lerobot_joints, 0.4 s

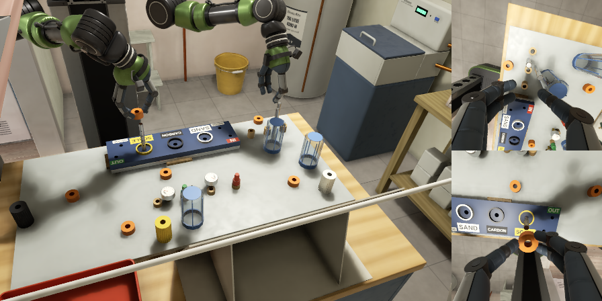R joints -36 11 96 37 -89 117, 425 113 174, 1 0 -100, 26 -97 0, 23, tips 0 -20 145, 12 20 147, -12 21 146. L joints 47 0 108 23 -75 145, 404 506 165, -1 -1 -100, 98 19 -1, 34, tips 0 26 145, 12 -25 147, -12 -25 147. Torso joints 816. Base. Camera 1228 108 722, -72 23 -66, 27 96 5
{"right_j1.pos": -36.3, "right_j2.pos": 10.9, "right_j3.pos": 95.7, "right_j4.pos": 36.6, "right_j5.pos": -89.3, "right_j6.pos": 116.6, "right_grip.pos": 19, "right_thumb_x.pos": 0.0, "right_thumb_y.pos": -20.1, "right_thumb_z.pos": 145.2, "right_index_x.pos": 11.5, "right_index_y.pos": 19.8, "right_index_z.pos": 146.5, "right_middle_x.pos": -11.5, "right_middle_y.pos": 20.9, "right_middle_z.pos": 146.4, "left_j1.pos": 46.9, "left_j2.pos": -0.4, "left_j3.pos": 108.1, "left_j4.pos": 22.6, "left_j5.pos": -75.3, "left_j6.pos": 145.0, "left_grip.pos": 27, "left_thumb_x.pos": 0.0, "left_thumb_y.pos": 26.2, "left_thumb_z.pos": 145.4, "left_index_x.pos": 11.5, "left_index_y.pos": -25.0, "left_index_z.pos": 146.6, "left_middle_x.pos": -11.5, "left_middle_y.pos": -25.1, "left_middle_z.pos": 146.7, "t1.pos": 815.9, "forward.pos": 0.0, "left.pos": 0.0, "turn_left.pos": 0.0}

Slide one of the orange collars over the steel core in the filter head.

{"right_j1.pos": -36.2, "right_j2.pos": 10.8, "right_j3.pos": 95.8, "right_j4.pos": 36.6, "right_j5.pos": -89.4, "right_j6.pos": 116.5, "right_grip.pos": 7, "right_thumb_x.pos": 0.0, "right_thumb_y.pos": -11.5, "right_thumb_z.pos": 142.4, "right_index_x.pos": 11.5, "right_index_y.pos": 13.6, "right_index_z.pos": 144.7, "right_middle_x.pos": -11.5, "right_middle_y.pos": 13.0, "right_middle_z.pos": 143.8, "left_j1.pos": 50.2, "left_j2.pos": 2.0, "left_j3.pos": 102.1, "left_j4.pos": 21.4, "left_j5.pos": -70.2, "left_j6.pos": 146.5, "left_grip.pos": 27, "left_thumb_x.pos": 0.0, "left_thumb_y.pos": 25.7, "left_thumb_z.pos": 145.5, "left_index_x.pos": 11.5, "left_index_y.pos": -25.5, "left_index_z.pos": 146.6, "left_middle_x.pos": -11.5, "left_middle_y.pos": -25.0, "left_middle_z.pos": 146.6, "t1.pos": 815.9, "forward.pos": 0.0, "left.pos": 0.0, "turn_left.pos": 0.0}
